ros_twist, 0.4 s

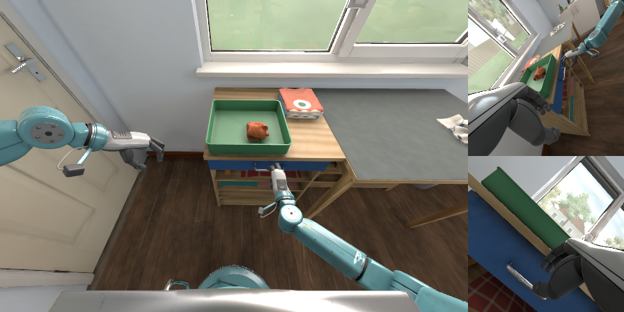R 525 -165 710, 66 -2 -75, 75 -2 66, 30, tips 15 24 125, 21 69 125, 4 70 125. L 455 258 904, 3 -4 -100, -61 79 -5, 37, tips 15 -22 124, 21 -71 125, 4 -75 125. Base. Head 0 52. Camera 169 0 1293, 62 0 -78, 0 -100 0

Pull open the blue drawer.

right_twist: {linear: {x: 0.091, y: -0.010, z: -0.104}, angular: {x: -0.02, y: -0.40, z: 0.01}}
right_gripper: {position: 0.030}
right_thumb: {thumb_x: 0.000, thumb_y: 0.000, thumb_z: 0.000}
right_index: {index_x: 0.000, index_y: 0.000, index_z: 0.000}
right_middle: {middle_x: 0.000, middle_y: 0.000, middle_z: 0.000}
left_twist: {linear: {x: 0.000, y: 0.000, z: 0.000}, angular: {x: 0.00, y: 0.00, z: 0.00}}
left_gripper: {position: 0.045}
left_thumb: {thumb_x: 0.000, thumb_y: 0.000, thumb_z: 0.000}
left_index: {index_x: 0.000, index_y: -0.005, index_z: 0.001}
left_middle: {middle_x: 0.000, middle_y: 0.000, middle_z: 0.000}
cmd_vel: {linear: {x: 0.000, y: 0.000}, angular: {z: 0.000}}
head: {pan: 0.00, tilt: 0.00}
